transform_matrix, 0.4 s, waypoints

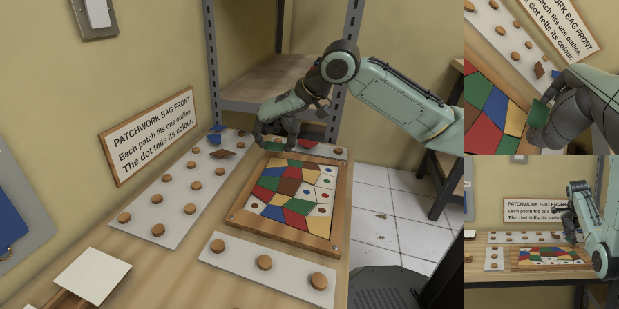R 501 -188 45, -6 -20 -98, 93 -37 2, 32, tips 20 21 149, 19 91 150, 8 54 76, -13 51 68. Base. Camera 606 403 384, 2 -85 -53, -100 1 -4
matrix: 0.370 0.927 -0.059 0.501 0.906 -0.374 -0.197 -0.188 -0.205 0.020 -0.979 0.045; gripper: 0.032; thumb: 0.020 0.021 0.149; index: 0.019 0.091 0.150; middle: 0.008 0.054 0.076; ring: -0.013 0.051 0.068
base: 0.000 0.000 0.000

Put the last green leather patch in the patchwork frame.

matrix: -0.172 0.984 0.051 0.455 0.965 0.179 -0.192 -0.144 -0.198 0.016 -0.980 0.041; gripper: 0.017; thumb: 0.020 0.034 0.147; index: 0.021 0.078 0.148; ring: -0.013 0.051 0.067
